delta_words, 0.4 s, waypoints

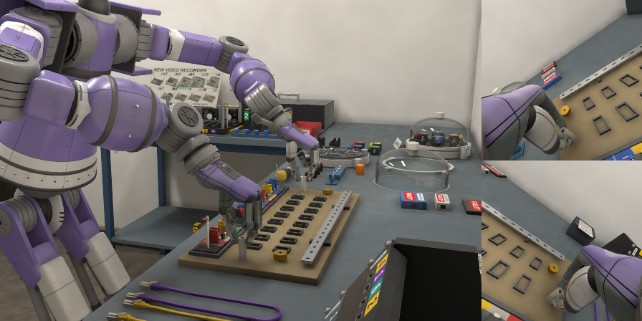R 3 328 888, 5 100 -3, 93 -6 -37, 2, tips 15 33 125, 16 58 126, 6 44 73, -10 40 65. L 161 328 1331, 5 100 -2, -97 5 25, 2, tips 15 -33 124, 16 -58 125, 6 -43 73, -10 -40 65. Base. Camera 384, 0 21 98, 100 0 0

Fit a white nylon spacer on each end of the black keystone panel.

R up 25 tipaway 0 close 2t503518493i503483493m500500496r500500496 L up 25 tipaway 0 close 2t502491498i501507498m500500496r500500496 B499500500
